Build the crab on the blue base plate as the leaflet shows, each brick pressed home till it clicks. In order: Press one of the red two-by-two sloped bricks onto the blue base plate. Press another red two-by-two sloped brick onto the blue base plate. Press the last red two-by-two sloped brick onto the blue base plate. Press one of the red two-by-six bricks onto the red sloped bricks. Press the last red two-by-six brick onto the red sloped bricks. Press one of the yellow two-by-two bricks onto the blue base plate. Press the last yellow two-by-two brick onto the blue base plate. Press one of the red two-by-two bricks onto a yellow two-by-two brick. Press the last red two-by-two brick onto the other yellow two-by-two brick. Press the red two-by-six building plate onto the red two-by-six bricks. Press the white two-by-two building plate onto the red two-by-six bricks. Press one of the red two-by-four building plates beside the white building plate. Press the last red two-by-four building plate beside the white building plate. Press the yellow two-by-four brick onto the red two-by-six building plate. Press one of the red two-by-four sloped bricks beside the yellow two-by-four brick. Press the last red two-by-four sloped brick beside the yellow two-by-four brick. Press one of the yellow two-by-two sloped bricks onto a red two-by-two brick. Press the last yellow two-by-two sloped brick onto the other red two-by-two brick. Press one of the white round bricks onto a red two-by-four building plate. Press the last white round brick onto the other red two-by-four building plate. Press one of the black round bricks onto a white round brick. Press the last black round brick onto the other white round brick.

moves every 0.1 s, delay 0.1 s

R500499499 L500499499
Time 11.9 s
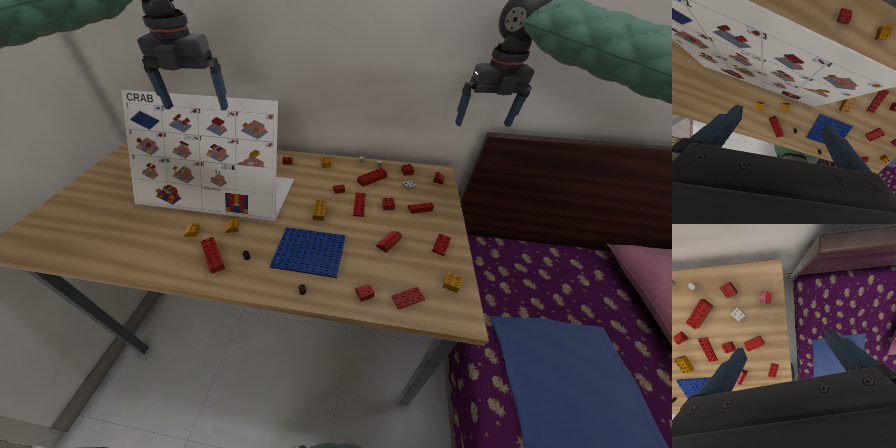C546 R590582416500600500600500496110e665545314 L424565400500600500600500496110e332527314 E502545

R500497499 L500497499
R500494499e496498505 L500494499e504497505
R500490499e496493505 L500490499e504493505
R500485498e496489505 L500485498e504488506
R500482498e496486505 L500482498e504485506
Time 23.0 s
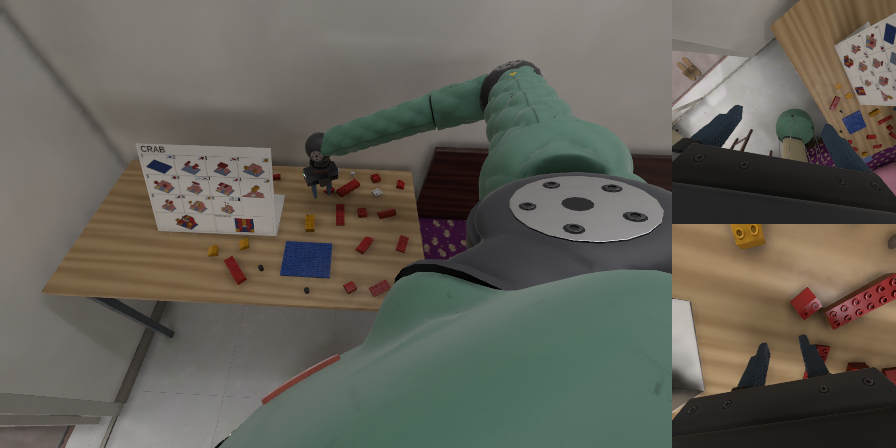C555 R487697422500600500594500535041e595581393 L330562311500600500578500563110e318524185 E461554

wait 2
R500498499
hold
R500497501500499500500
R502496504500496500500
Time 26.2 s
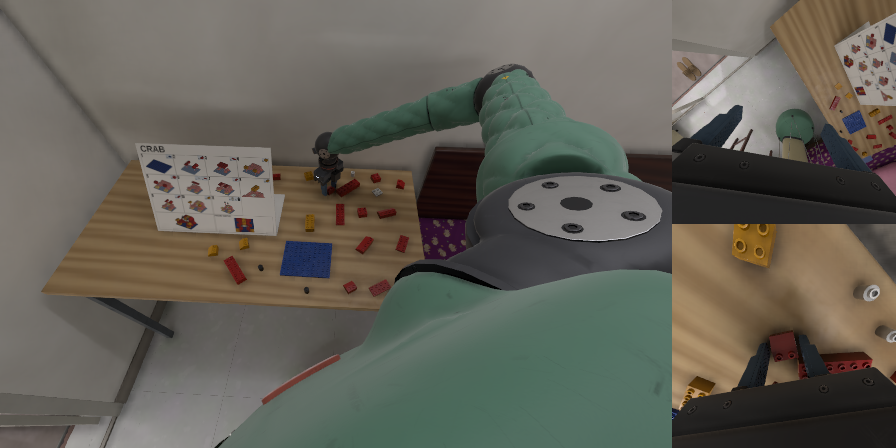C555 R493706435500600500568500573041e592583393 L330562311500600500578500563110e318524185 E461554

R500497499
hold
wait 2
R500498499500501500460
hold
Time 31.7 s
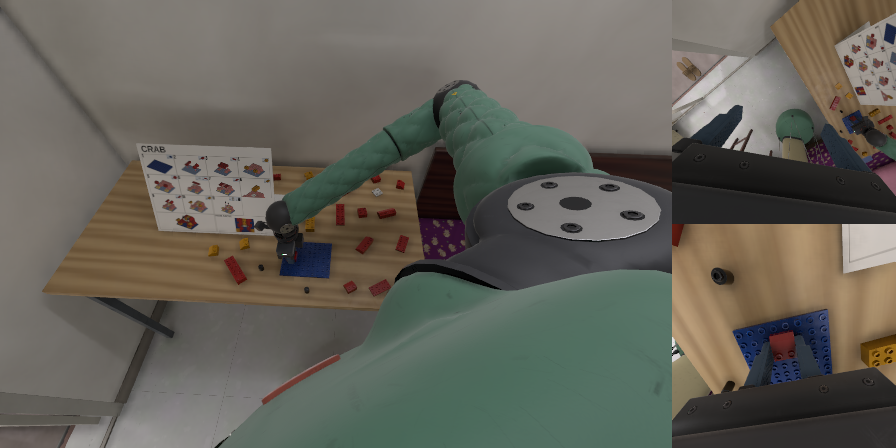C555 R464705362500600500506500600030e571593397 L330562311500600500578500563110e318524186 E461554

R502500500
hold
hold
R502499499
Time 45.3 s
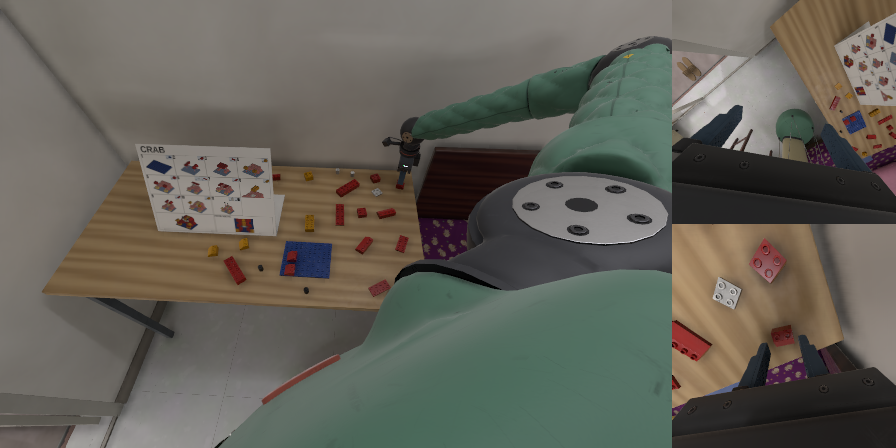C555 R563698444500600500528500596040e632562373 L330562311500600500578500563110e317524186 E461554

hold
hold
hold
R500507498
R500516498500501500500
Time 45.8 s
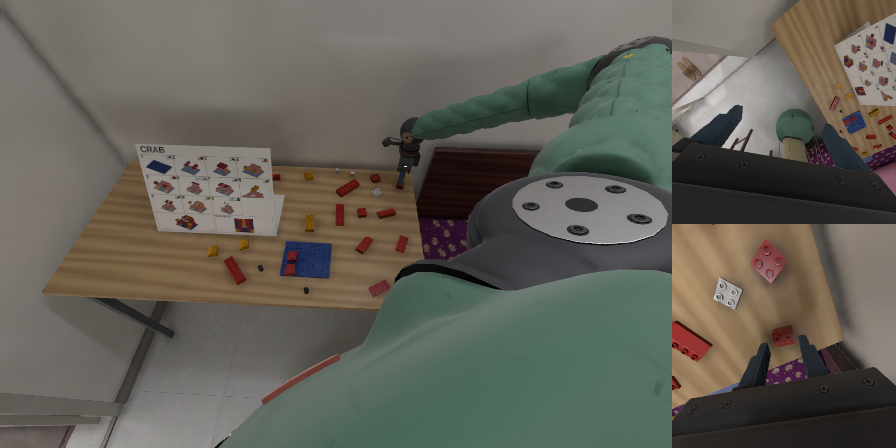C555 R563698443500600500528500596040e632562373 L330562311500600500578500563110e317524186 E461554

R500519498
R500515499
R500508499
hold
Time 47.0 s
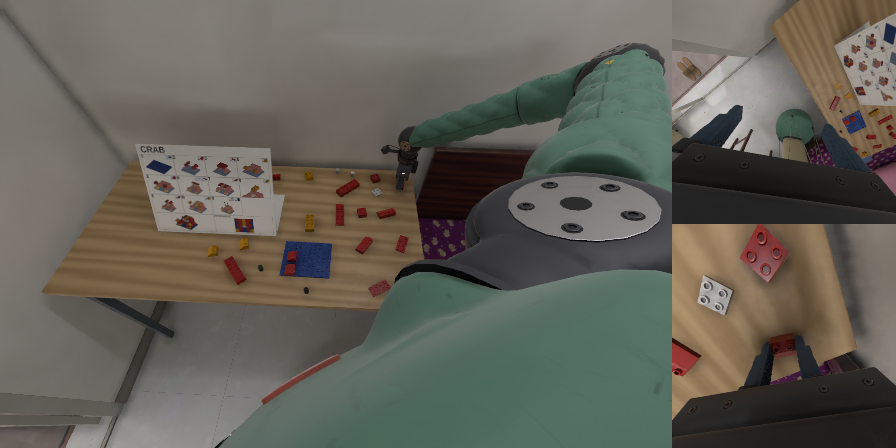C555 R563706443500600500529500596030e629566375 L330562311500600500578500563110e317524186 E461554

R489486488500499500500
R479483476500498500500e500494501
R468485464500497500500
R462487458500497500500
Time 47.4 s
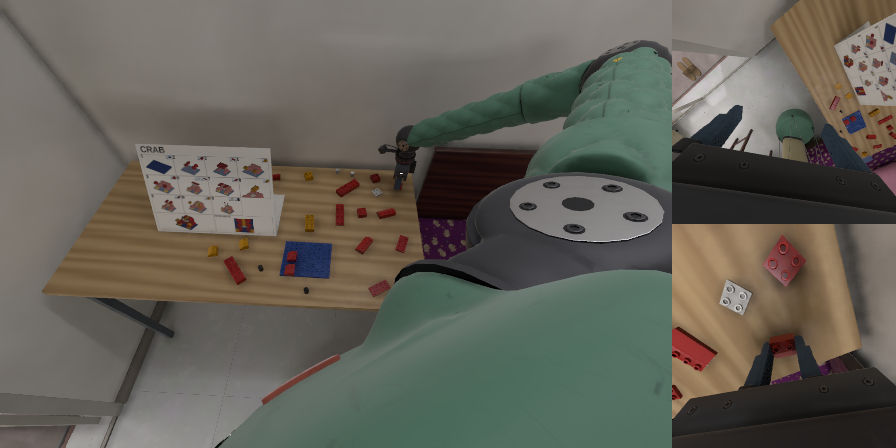C555 R558702438500600500527500596030e630564374 L330562311500600500578500563110e317524185 E461554

R462491457500497500500
R461493457500497500500
R462495457500497500500
R462495457500497501500
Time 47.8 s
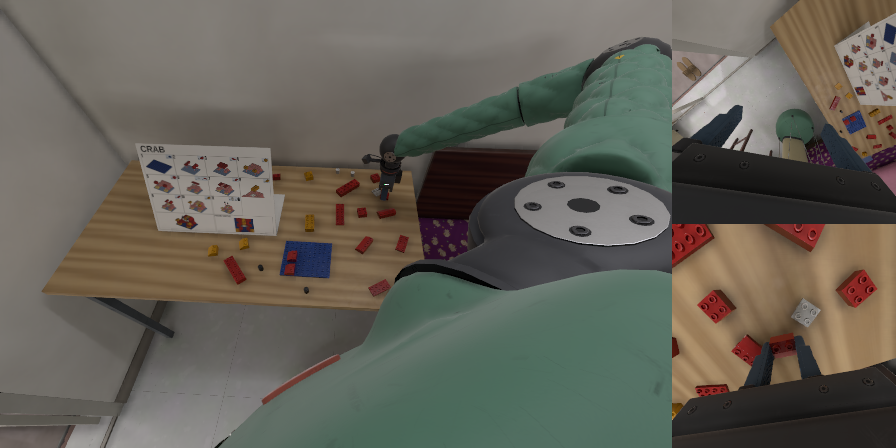C555 R542698421501600500523499597030e630564375 L330562311500600500578500563110e317524186 E461554

R462496457500497501500e482507513
R461496456499496500500
R461496457499496500500
R462498457500497500500
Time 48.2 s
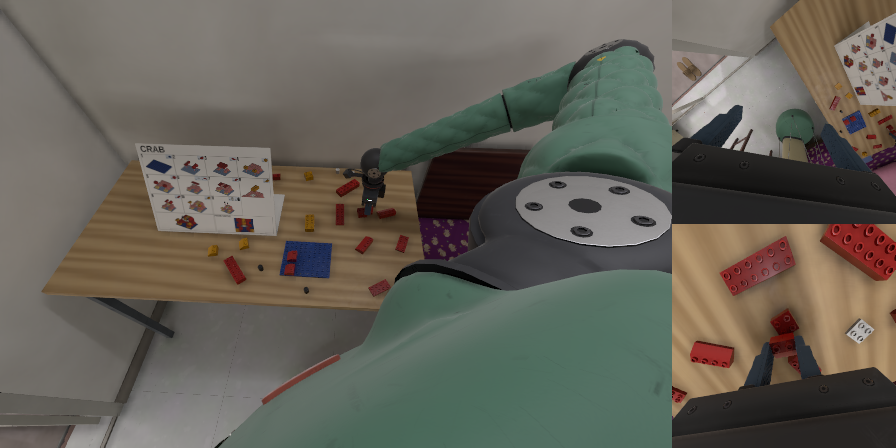C555 R526697403500600500518500598030e625566379 L330562311500600500578500563110e317524186 E461554

R461499456500497500500
R462500456500497500500e468515518
R462499457500497500500e465516518
R461500456500497500500e462518518
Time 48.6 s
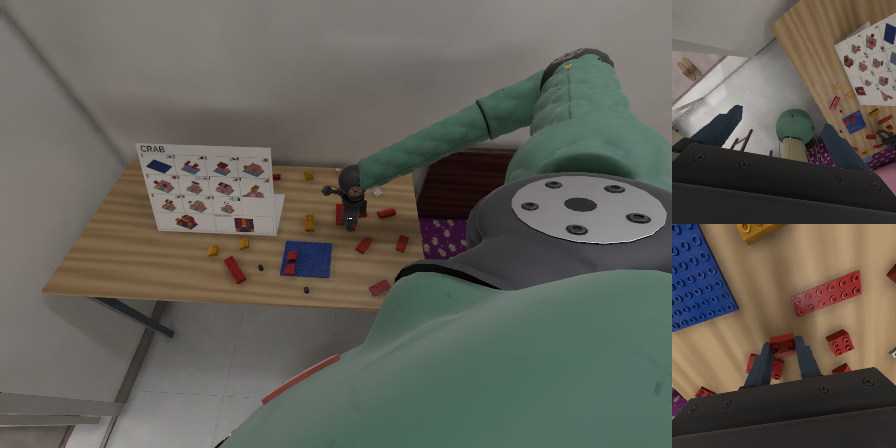C555 R510697385500600500514500599030e615572384 L330562311500600500578500563110e317524186 E461554

R462502457499497500500e460520517
R463503458500496500500
R466505462500497500500
R475506472500498501500
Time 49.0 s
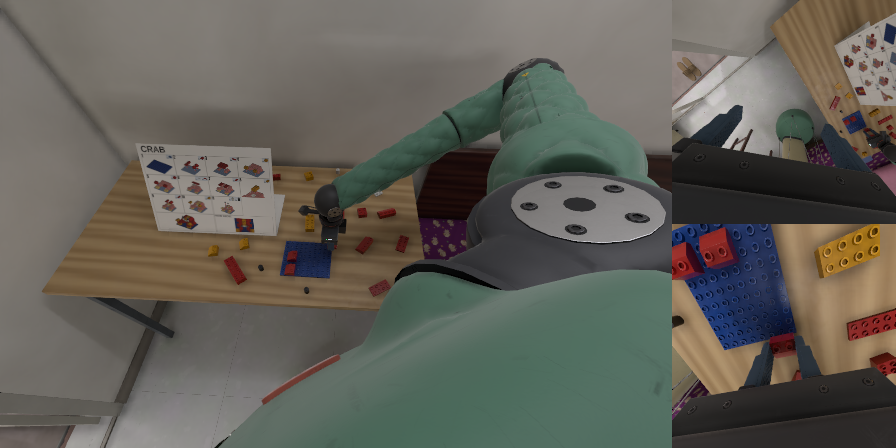C555 R494698368500600500509500600030e601580391 L330562311500600500578500563110e317524186 E461554

R485505483
R495503492
hold
hold
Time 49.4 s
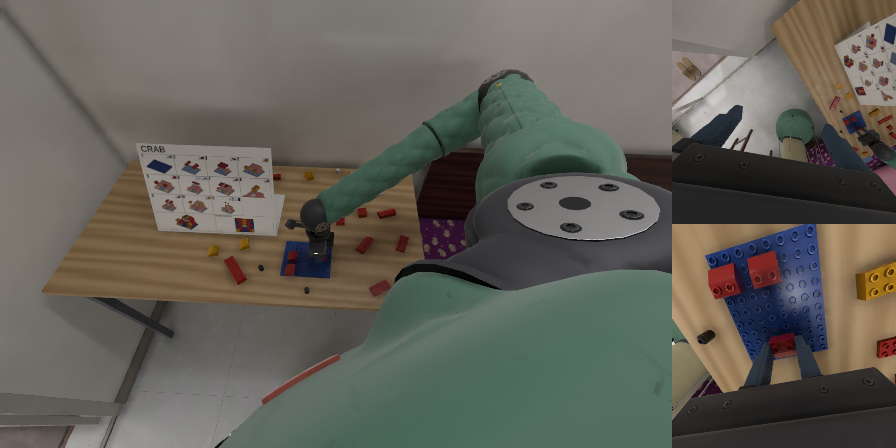C555 R487701359500600500507500600030e593585393 L330562311500600500578500563110e318524186 E461554

hold
hold
hold
R501499500
hold
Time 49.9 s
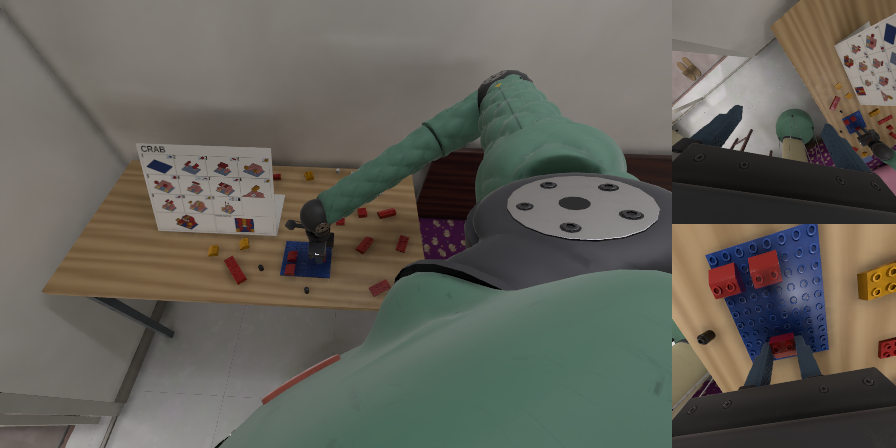C555 R487701360500600500507500600030e593585393 L330562311500600500578500563110e318524186 E461554

hold
hold
R501504500500499500500
R500509501
R500507500
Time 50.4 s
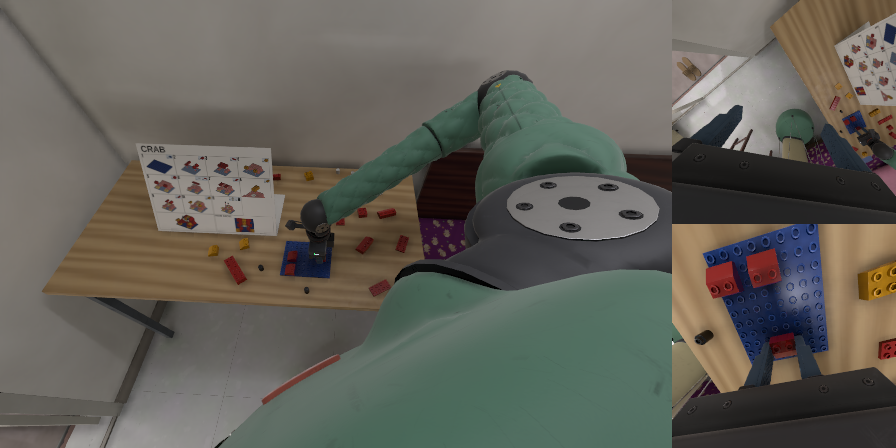C555 R487702360500600500507500600030e593586393 L330562311500600500578500563110e317524186 E461554

R500502499
R501500498
R502500498500500500500
R503500500
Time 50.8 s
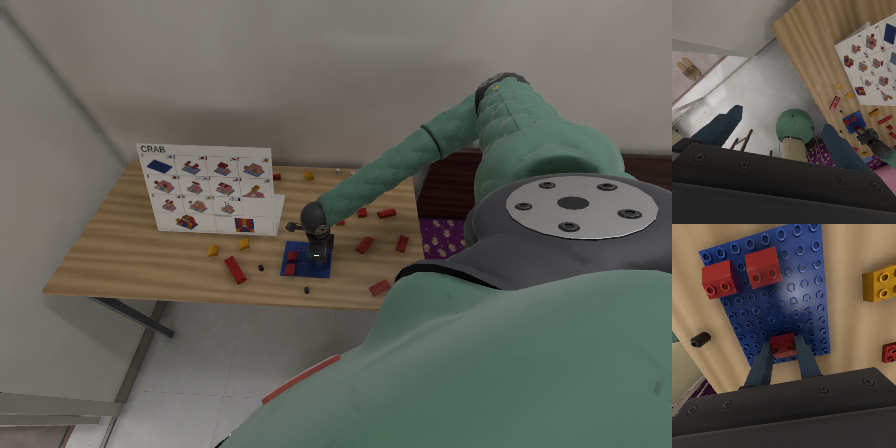C555 R487703360500600500506500600030e592587393 L330562311500600500578500563110e318524186 E461554

R502501501
R501502501
R500503500
R500506500
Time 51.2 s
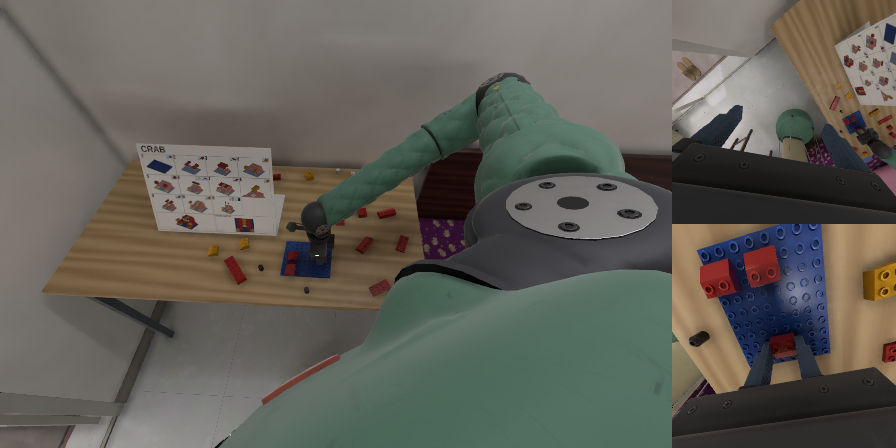C555 R487704360500600500506500600030e592587393 L330562311500600500578500563110e317524186 E461554

R500508500e491502503
R500506500e492501503
Re492503502
R500503500
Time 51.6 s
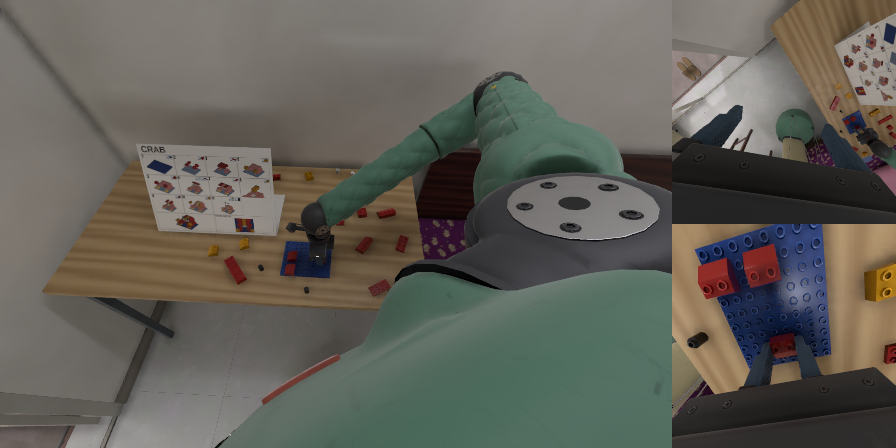C555 R487705360500600500506500600030e591586394 L330562311500600500578500563110e317524187 E461554

R501500500
hold
R501500499
hold
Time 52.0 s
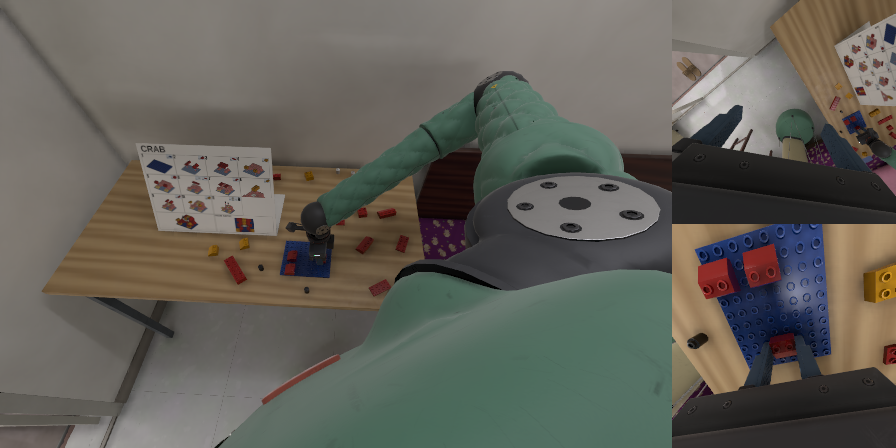C555 R487704360500600500506500600030e591586393 L330562311500600500578500563110e318524186 E461554

hold
R501500499500500500510
hold
hold
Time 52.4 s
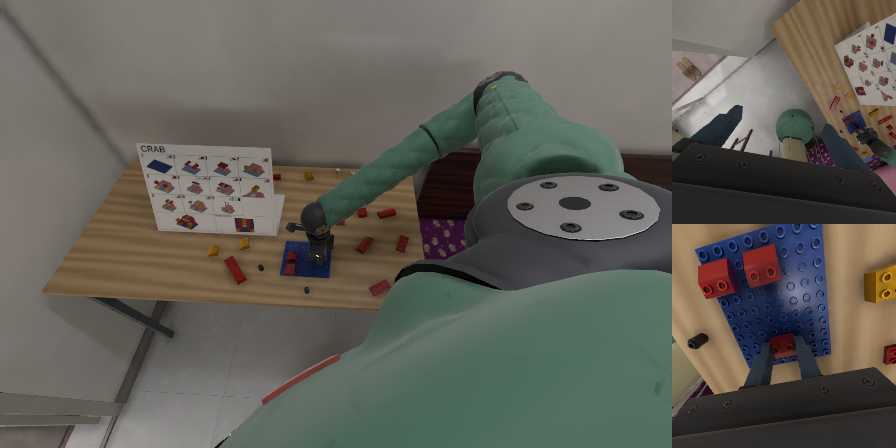C555 R487705360500600500506500600038e591586393 L330562311500600500578500563110e318524186 E461554

hold
R501497499
R501488499
R501478500
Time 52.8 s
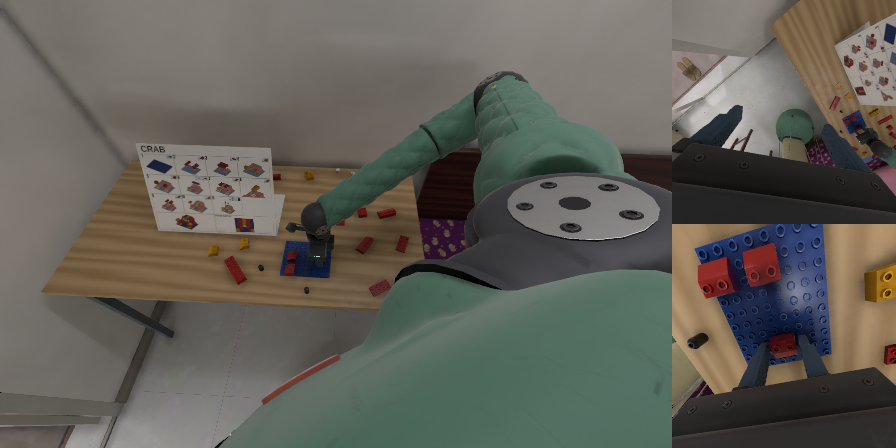C555 R487704360500600500506500600040e591586393 L330562311500600500578500563110e318524186 E461554

R504466505500498499500
R507458512500496499500
R514467528500491499500
R521480543500486498500
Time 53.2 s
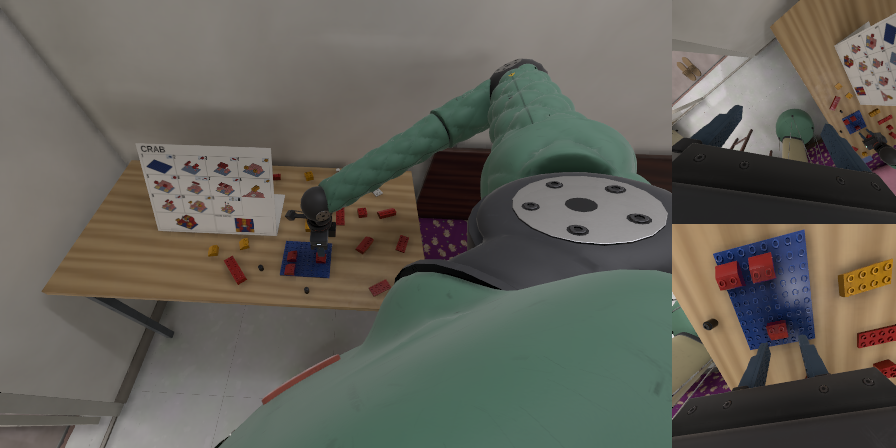C555 R489690364501600500502500600040e597580393 L330562311500600500578500563110e318524186 E461554

R523491552500483498500e518480496
R522493555501481498500e513482497
R518495555501480498500e507486499
R513496554501480498500e502490501
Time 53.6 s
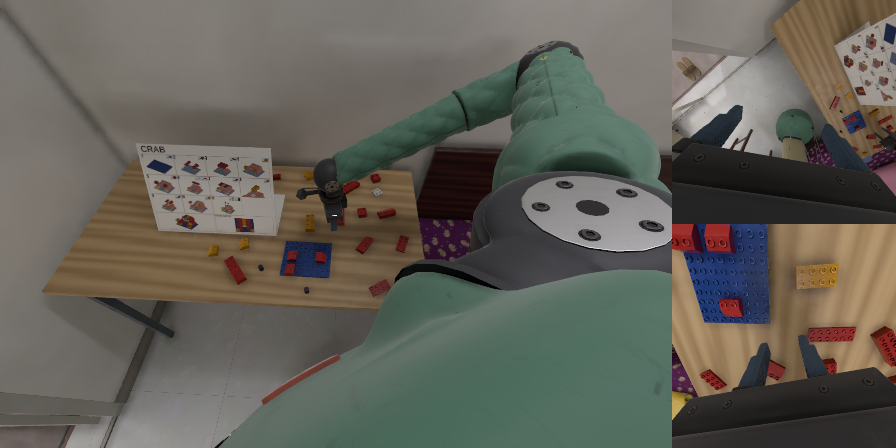C555 R498686385504600501477500597040e606571390 L330562311500600500578500563110e317524186 E461554

R508497550501480499500e496494503
R505497549501480499500e491496505
R500498546501480498500e486497508
R495499543502480498500
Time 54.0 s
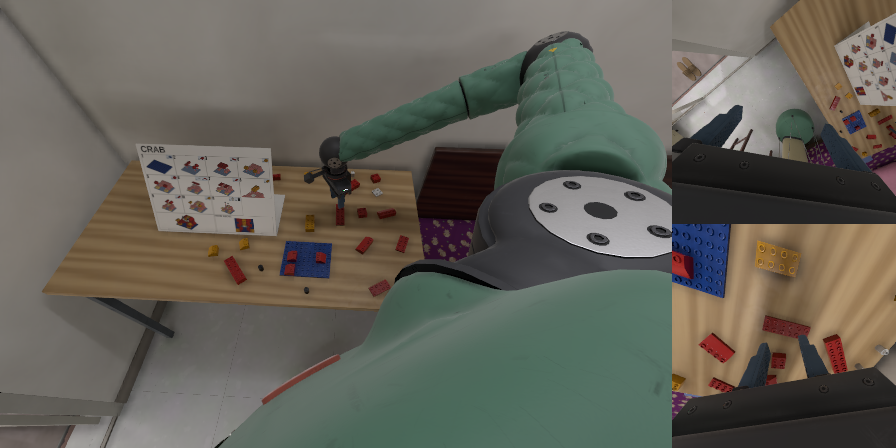C555 R501686407505600502450500586040e607567390 L330562311500600500578500563110e317524186 E461554

R490500542502480499500
R486500539501480499500
R481500537502480499500
R477500534502480499500e465504514
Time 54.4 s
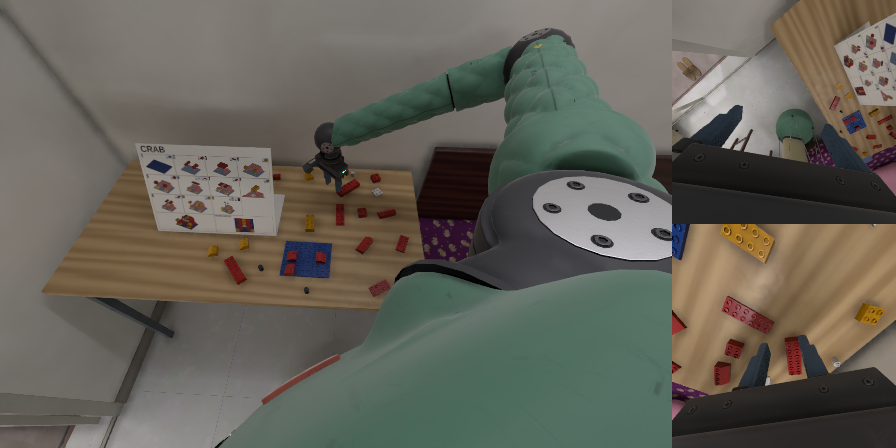C555 R497686425506600505427501568040e601567393 L330562311500600500578500563110e317524186 E461554

R472501531502480499500e460503515
R466501530502479499500
R463503527502480500500
R459503525502481500500
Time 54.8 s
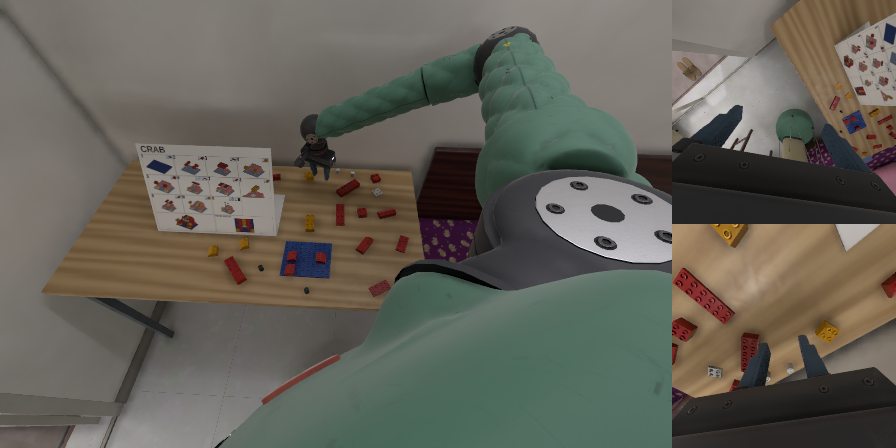C555 R484688438505599509410501543040e587568398 L330562311500600500578500563110e318524185 E461554

R454504522502480500500e446510512
R450505520502480500500
R446506518503480500500
R445507514503482500500
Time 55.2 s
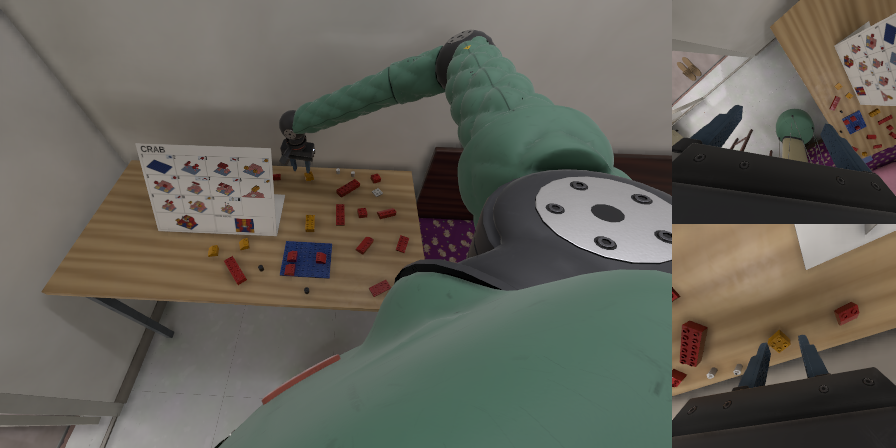C555 R464691448502599512401500516040e569571402 L331562311500600500578500563110e318524185 E461554

R448508511502484500500e442516502
R451510508502485500500e442516500
R466511505502490500500
R481510502501494501500
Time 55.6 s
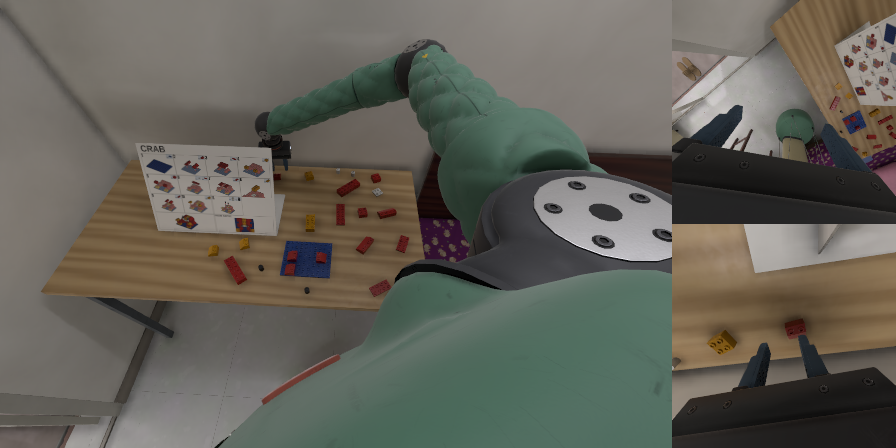C555 R444695453500599514400501493040e549575404 L331562310500600500578500563110e318524185 E461554

R493505501
hold
hold
hold
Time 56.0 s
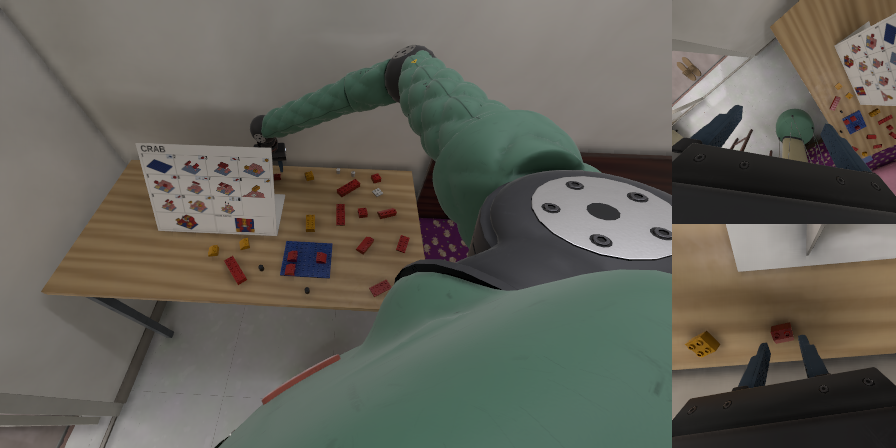C555 R440697453498599515401500489040e543578403 L331562310500600500578500563110e318524185 E461554

R501508500
R501517501500501500500
R502520500
R502516501
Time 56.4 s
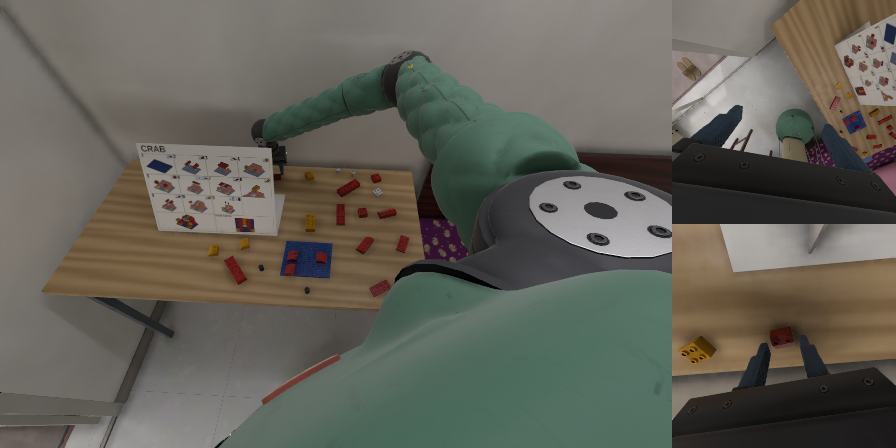C555 R440702454498599515400500490040e542580403 L331562311500600500578500563110e318524185 E461554

R501508499
R501502499
hold
hold
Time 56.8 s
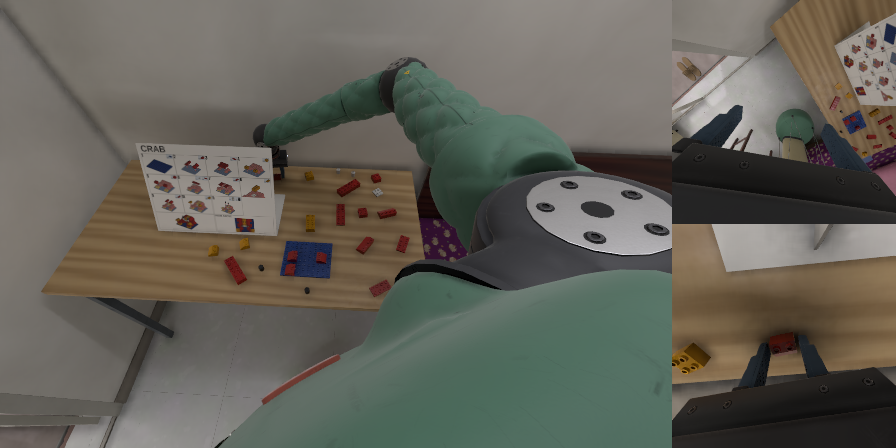C555 R440706454498599515400500490040e541583402 L331562310500600500578500563110e318524185 E461554

R501499499500500500460
hold
hold
hold
hold
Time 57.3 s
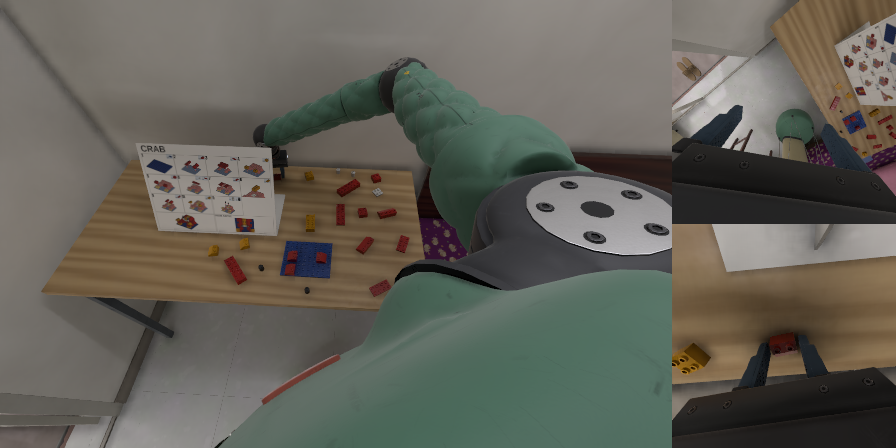C555 R440706454498599515400500490040e541583402 L331562310500600500578500563110e318524185 E461554

hold
R501496499
R502488499
R504478499500501500500e499491502
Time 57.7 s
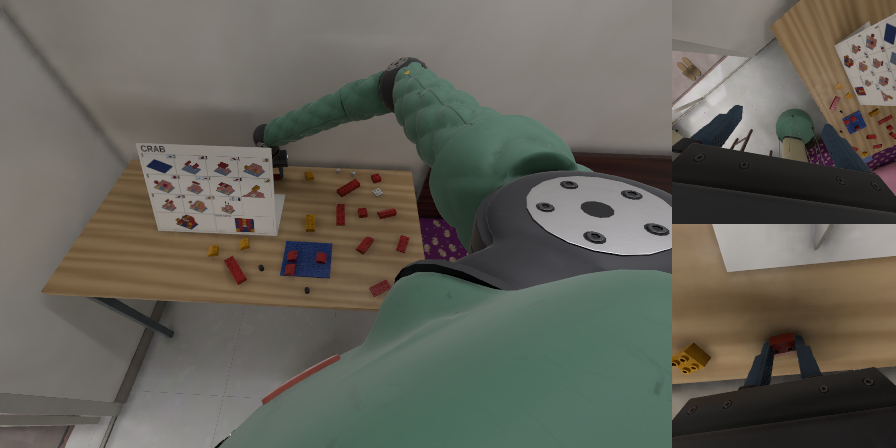C555 R440706454498599515400500490030e541583402 L331562310500600500578500563110e318524185 E461554

R512464497500503500500e511481504
R521453494500505500500e523476505
R533451491500509500500e533475504
R540458487499512500500
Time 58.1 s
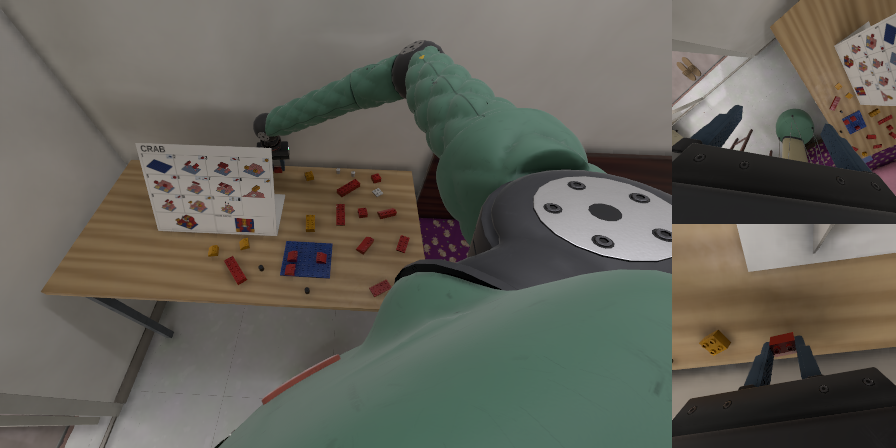C555 R445692452499599515400500494030e550574404 L331562310500600500578500563110e319524185 E461554

R546466484499514500500
R550471481499515499500
R551477478499517499500
R551481475500519500500e540489492
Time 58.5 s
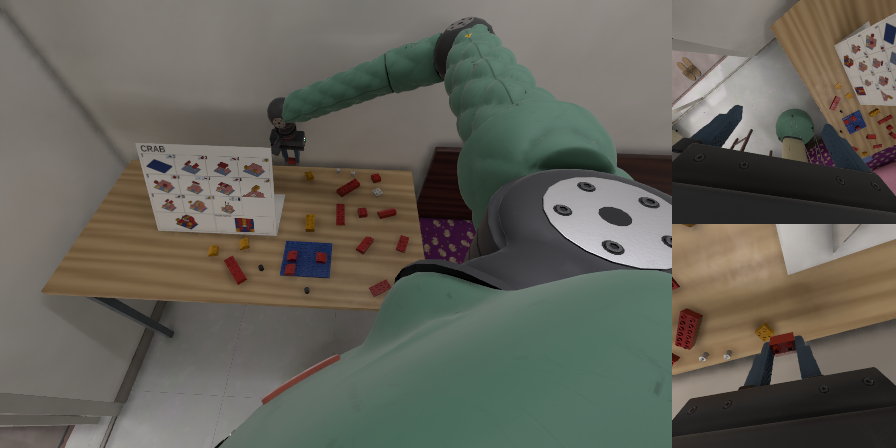C555 R462677446501599515401499513030e570565403 L331562310500600500578500563110e318524185 E461554

R549486471500520500500
R546489468499520499500
R543492464499521499500
R536495463500520500500
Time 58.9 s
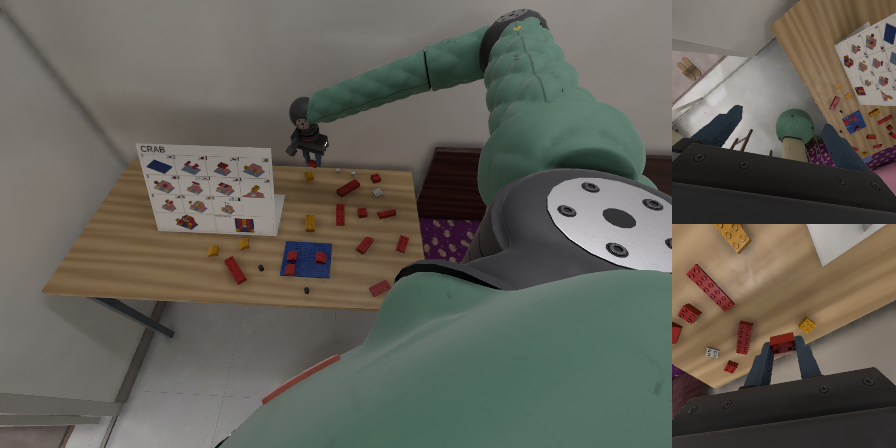C555 R483671435506599514409499541030e590561398 L331562311500600500578500563110e318524185 E461554

R532499461500520500500e521500491
R527501459499520500500
R522502457499520499500
R518504454499521499500
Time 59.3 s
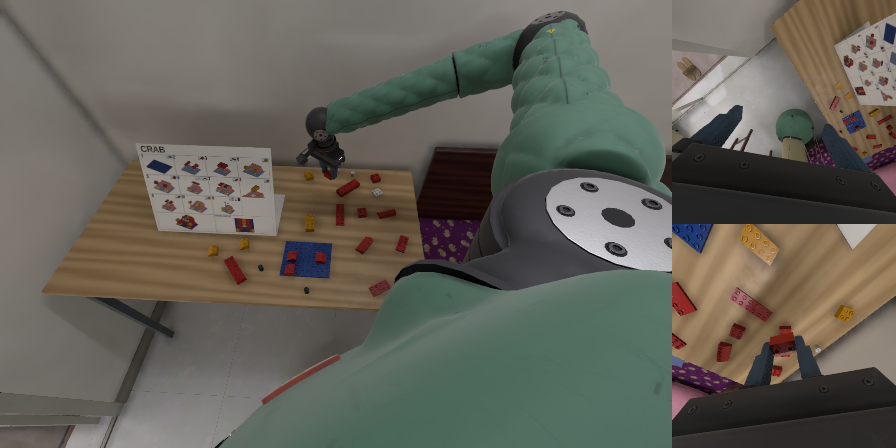C555 R496670419509599512424499565030e603560393 L330562311500600500578500563110e317524186 E461554

R511505453500520500500
R507507451500520500500
R502509448500520500500e492509503
R498511447500520500500e486510506
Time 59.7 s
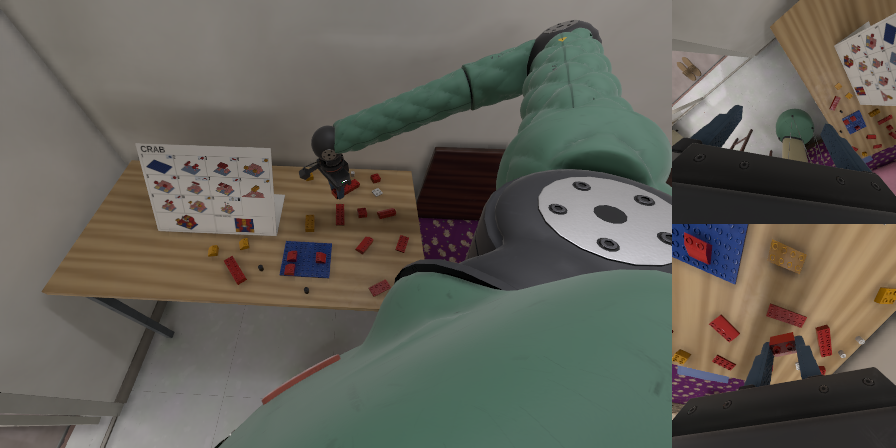C555 R501673400512599508447499585030e608563390 L330562311500600500578500563110e317524186 E461554

R493513445500520500500e481514508
R489514446499519500500e475519509
R485515446499519500500e468520511
R482518445500518500500
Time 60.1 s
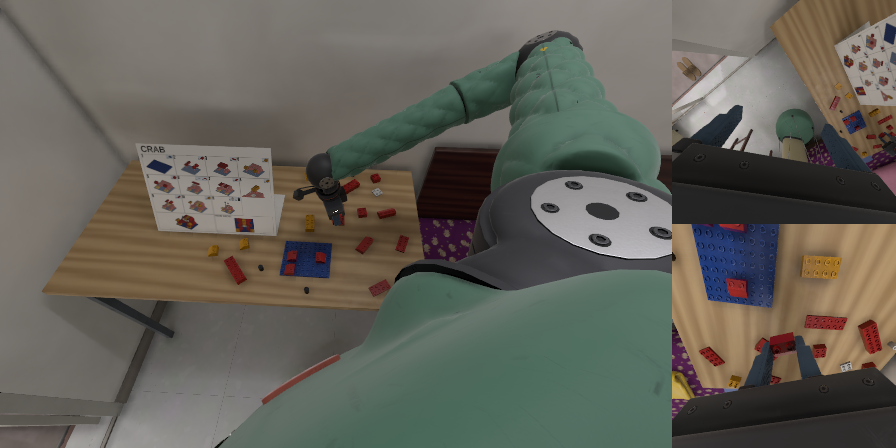C555 R499679378514599505473499596030e603568392 L330562311500600500578500563110e317524186 E461554

R480520448500516500500
R479523450500515500500
R481528459500513500500
R486532470500509501500
